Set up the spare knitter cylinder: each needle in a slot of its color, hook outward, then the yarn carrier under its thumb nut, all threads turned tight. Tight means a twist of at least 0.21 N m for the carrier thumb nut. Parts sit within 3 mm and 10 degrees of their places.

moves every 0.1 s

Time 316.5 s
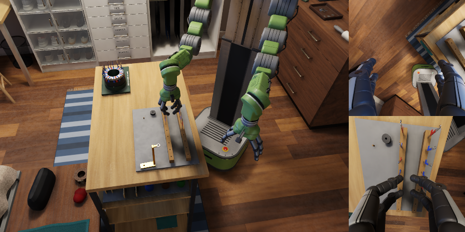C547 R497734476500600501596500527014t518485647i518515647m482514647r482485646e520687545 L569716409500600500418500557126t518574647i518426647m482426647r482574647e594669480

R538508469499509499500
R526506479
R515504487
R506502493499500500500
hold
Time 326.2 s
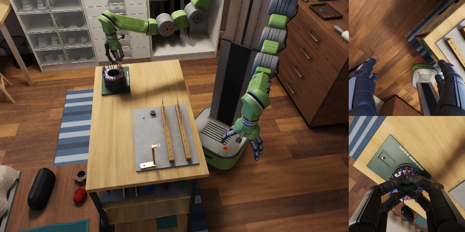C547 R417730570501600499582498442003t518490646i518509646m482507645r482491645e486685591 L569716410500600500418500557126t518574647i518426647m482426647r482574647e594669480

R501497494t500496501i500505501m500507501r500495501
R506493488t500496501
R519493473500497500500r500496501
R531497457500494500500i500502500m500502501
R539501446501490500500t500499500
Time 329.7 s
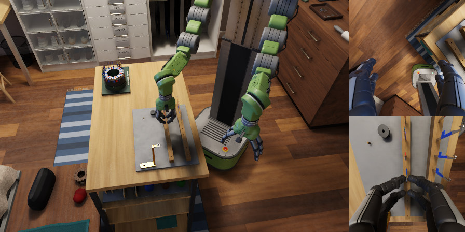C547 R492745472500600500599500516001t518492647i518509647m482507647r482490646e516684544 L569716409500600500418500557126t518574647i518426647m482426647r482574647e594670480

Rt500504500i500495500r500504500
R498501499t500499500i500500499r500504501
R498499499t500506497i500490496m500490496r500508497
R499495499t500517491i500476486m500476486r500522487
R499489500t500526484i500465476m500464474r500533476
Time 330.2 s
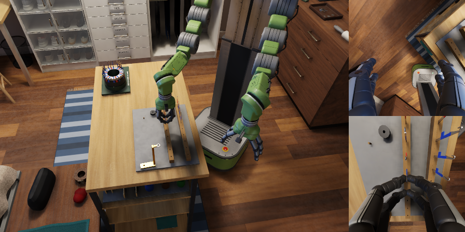C547 R492744472500600500599500516000t519494646i518507646m482505647r482494646e516684544 L569716409500600500418500557126t518574647i518426647m482426647r482574647e594670480

R499483500t500527483i500463474m500463472r500535474
R497478500
R492474503500501500500
R485473510501505500500
R470478522501517500500
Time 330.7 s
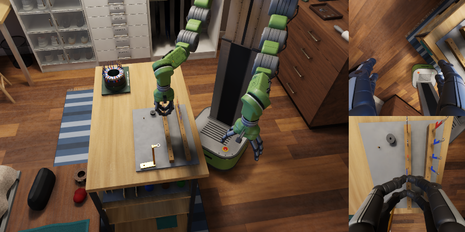C547 R489731474500600500599500513000t519495646i518506646m482504646r482495645e515681545 L569716409500600500418500557126t518574647i518426647m482426647r482574647e594670480

R456484531500530500500
R452491534500541499500
R454494532501548499500
R457497531501551500500
R459498531501551500500
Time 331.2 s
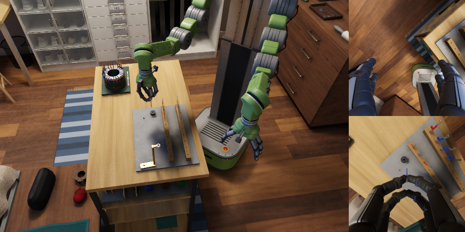C547 R468725491500600499582499443000t519495646i518506646m482504646r482495645e506683554 L569716410500600500418500557126t518574647i518426647m482426647r482574647e594670480

R461498532501550500500
R461498533501550500500
R462499534501550500500
R464499534501550500500
R465498534500550500500
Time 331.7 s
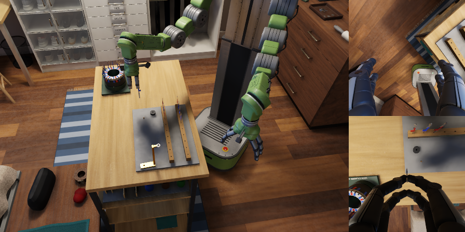C547 R449723510500600500504500400000t519495646i518506646m482504646r482495645e497686562 L569716410500600500418500557126t518574647i518426647m482426647r482574647e594670480

R466499534500550500500
R468499534501550500500
R469499533501550500500
R470498532501550500500
R470499531501550500500
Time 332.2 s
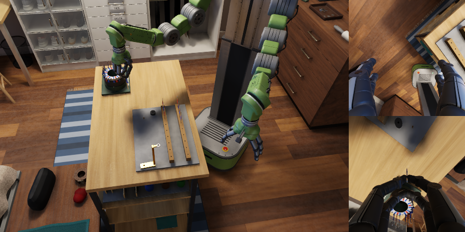C547 R434720529500600500423500436000t519495646i518506646m482504646r482495645e490686570 L569716410500600500418500557126t518574647i518426647m482426647r482574647e594670480

R471499530500550500500
R471500529500550500500
R468500531501549500500
R464499532501546501500
R462500532501533501500
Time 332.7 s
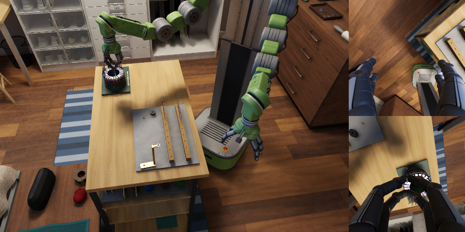C547 R419718546501600501402500519000t519495646i518506646m482504646r482495645e481684577 L569716410500600500418500557126t518574647i518426647m482426647r482574647e594670480

R464502527500517500500
R474506518500507500500
R485509509
R492508502
hold
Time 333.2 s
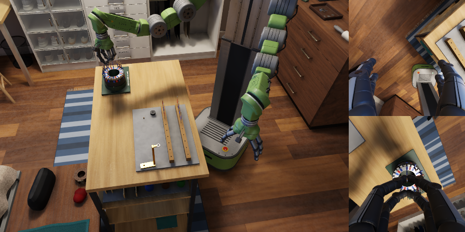C547 R410719556501600500406501535000t519495646i518506646m482504646r482495645e475682581 L569716410500600500418500557126t518574647i518426647m482426647r482574647e594670480

hold
hold
hold
hold
R496504499
R496504499
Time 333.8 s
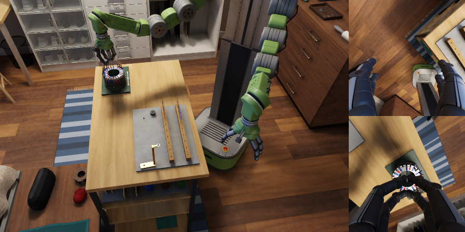C547 R410720556500600501406500535000t519495646i518506646m482504646r482495645e475682581 L569716410500600500418500557126t518574647i518426647m482426647r482574647e594669480

hold
hold
R495505497
R494505495
R495505493
R496505493
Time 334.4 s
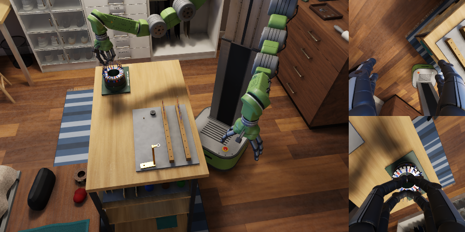C547 R409720554501600501406500535000t519495646i518506646m482504646r482495645e475681580 L569716410500600500418500557126t518574647i518426647m482426647r482574647e594669480

R496506494500500501500
R496507496
R496509498
R496509499
R496509499
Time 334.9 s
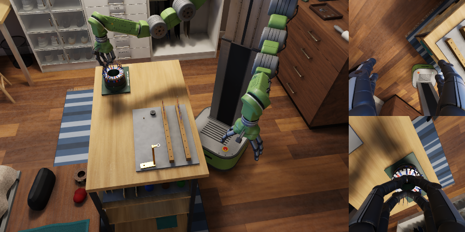C547 R409723553499600501406499535000t519495646i518506646m482504646r482495645e475682580 L569716410500600500418500557126t518574647i518426647m482426647r482574647e594670480

R497508500
R497507500
R497506500
hold
hold
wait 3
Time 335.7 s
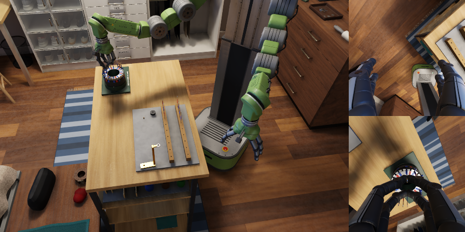C547 R409724553499600501406499535000t519495646i518506646m482504646r482495645e476683580 L569716410500600500418500557126t518574647i518426647m482426647r482574647e594669480

R498502499
hold
hold
hold
R497506499
R497510500
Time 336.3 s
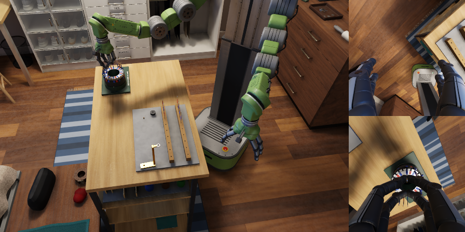C547 R409724553499600500406499535000t519495646i518506646m482504646r482495645e476683580 L569716410500600500418500557126t518574647i518426647m482426647r482574647e594669480

R497516500
R497520499
R497520499
R497517499
R497513499
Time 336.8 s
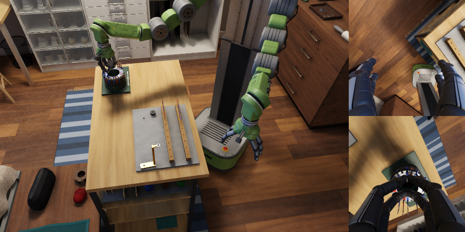C547 R409731554500600501406499535000t519495646i518506646m482504646r482495645e477686581 L569716410500600500418500557126t518574647i518426647m482426647r482574647e594669480

R497509499t500520488i500471483m500471481r500527483
Rt500507497i500489496m500489495r500510496
Rt500499500i500501500m500501500r500499500
Rt500499500
Rt500499499i500501499m500501499r500499499
Rt500498499i500502499m500501499r500499499
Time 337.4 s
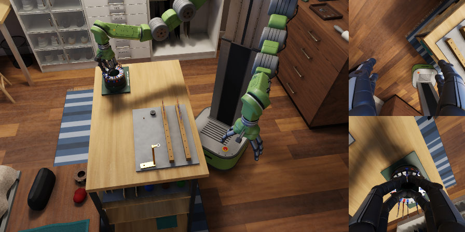C547 R409734554499600501406499535000t518493646i518509646m482506647r482492646e477686581 L569716410500600500418500557126t518574647i518426647m482426647r482574647e594669480

Rt500497500i500503500m500502500r500498500
Ri500503500m500502500r500499500
R497502499t500498500i500504500m500504500r500498500
R497494499t500496500i500507500m500507500r500495500
R498485498500499499500t500496500i500507500
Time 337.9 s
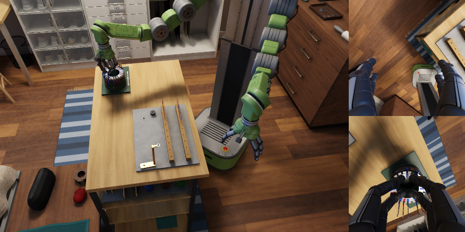C547 R409733554499600501406499535007t518489646i518512646m482509646r482490646e477686581 L569716410500600500418500557126t518574647i518426647m482426647r482574647e594670480

R505476493500496499500i500502501r500496501
R515474486500490500500
R527483477500477500500t500499500
R536495470500464499500
R537503469501456499500
